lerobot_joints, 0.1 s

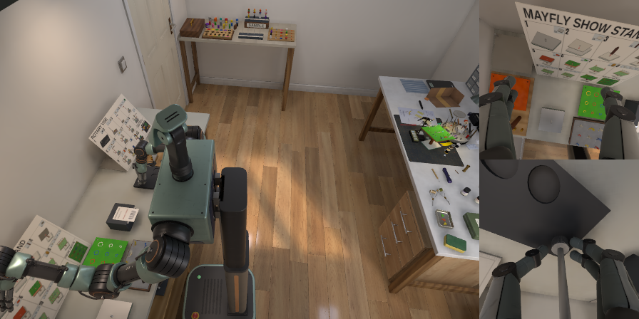R joints -2 39 82 51 -68 -126, 457 -450 44, 25 16 -95, -47 88 2, 33, tips 0 -26 145, 12 24 147, -12 24 147. L joints 44 0 84 0 -110 90, 655 237 324, 29 0 -96, 0 -100 0, 126, tips 0 75 145, 12 -74 147, -12 -74 147. Torso joints 891. Base. Camera -131 567 1384, 1 -66 -75, -100 -1 0
{"right_j1.pos": -2.2, "right_j2.pos": 38.9, "right_j3.pos": 81.6, "right_j4.pos": 50.9, "right_j5.pos": -67.7, "right_j6.pos": -126.4, "right_grip.pos": 26, "right_thumb_x.pos": 0.0, "right_thumb_y.pos": -25.7, "right_thumb_z.pos": 145.2, "right_index_x.pos": 11.5, "right_index_y.pos": 24.5, "right_index_z.pos": 146.6, "right_middle_x.pos": -11.5, "right_middle_y.pos": 24.3, "right_middle_z.pos": 146.7, "left_j1.pos": 44.0, "left_j2.pos": 0.1, "left_j3.pos": 83.7, "left_j4.pos": 0.1, "left_j5.pos": -110.4, "left_j6.pos": 90.1, "left_grip.pos": 100, "left_thumb_x.pos": 0.0, "left_thumb_y.pos": 75.1, "left_thumb_z.pos": 145.4, "left_index_x.pos": 11.5, "left_index_y.pos": -74.1, "left_index_z.pos": 146.5, "left_middle_x.pos": -11.5, "left_middle_y.pos": -74.1, "left_middle_z.pos": 146.5, "t1.pos": 890.5, "forward.pos": 0.0, "left.pos": 0.0, "turn_left.pos": 0.0}

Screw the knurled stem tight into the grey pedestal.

{"right_j1.pos": -2.2, "right_j2.pos": 38.8, "right_j3.pos": 81.6, "right_j4.pos": 50.7, "right_j5.pos": -67.6, "right_j6.pos": -125.9, "right_grip.pos": 17, "right_thumb_x.pos": 0.0, "right_thumb_y.pos": -17.2, "right_thumb_z.pos": 145.2, "right_index_x.pos": 11.5, "right_index_y.pos": 19.5, "right_index_z.pos": 146.6, "right_middle_x.pos": -11.5, "right_middle_y.pos": 19.3, "right_middle_z.pos": 146.7, "left_j1.pos": 44.0, "left_j2.pos": 0.1, "left_j3.pos": 83.6, "left_j4.pos": 0.1, "left_j5.pos": -110.4, "left_j6.pos": 90.1, "left_grip.pos": 100, "left_thumb_x.pos": 0.0, "left_thumb_y.pos": 75.2, "left_thumb_z.pos": 145.4, "left_index_x.pos": 11.5, "left_index_y.pos": -74.1, "left_index_z.pos": 146.5, "left_middle_x.pos": -11.5, "left_middle_y.pos": -74.1, "left_middle_z.pos": 146.5, "t1.pos": 890.6, "forward.pos": 0.0, "left.pos": 0.0, "turn_left.pos": 0.0}
